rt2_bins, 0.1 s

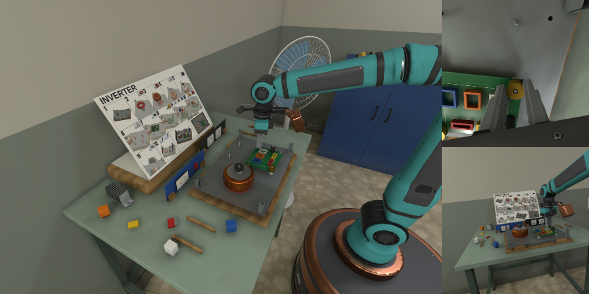R 525 229 888, 0 0 -100, 64 -77 0, 22. Base. Camera 77 818 1385, 62 -53 -58, -66 -75 -1

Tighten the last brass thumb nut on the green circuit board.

0 128 128 128 128 128 133 170 128 128 128
